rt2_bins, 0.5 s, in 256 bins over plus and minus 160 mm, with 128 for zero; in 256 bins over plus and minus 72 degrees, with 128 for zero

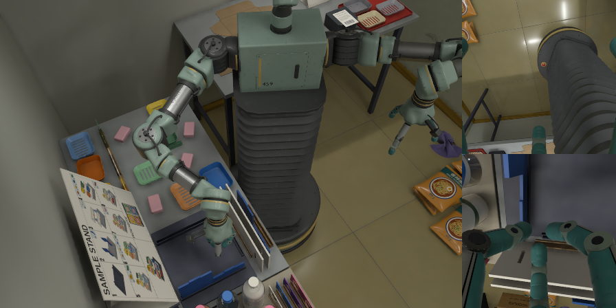R 583 -226 152, 15 -2 -99, -99 4 -15, 17, tips 0 -17 147, 14 9 147, -14 8 146. L 343 360 378, 0 0 -100, 72 -70 -1, 142, tips 0 82 147, 71 -41 147, -71 -41 147. Base. Camera 1125 -155 1419, -58 -2 -82, 3 100 -4

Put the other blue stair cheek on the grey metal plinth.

0 66 174 129 127 119 72 223 128 128 128 128 128 128 128 128 128 128 128 128 128 128 128 0 128 128 128 128 128 128 128 128 128 128 128 128
